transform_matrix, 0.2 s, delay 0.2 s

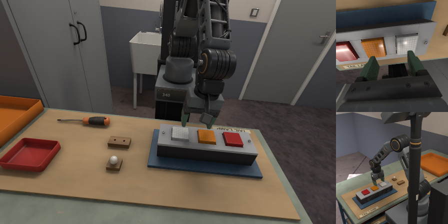R 461 61 137, -5 -8 -100, 11 -99 7, 70. Base. Camera 880 -28 461, -81 0 -58, -7 99 8
matrix: 0.993 0.107 -0.046 0.461 0.103 -0.992 -0.075 0.061 -0.053 0.070 -0.996 0.137; gripper: 0.070
base: 0.000 0.000 0.000

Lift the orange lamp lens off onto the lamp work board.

matrix: 1.000 0.009 0.005 0.471 0.009 -1.000 -0.003 0.104 0.005 0.003 -1.000 0.135
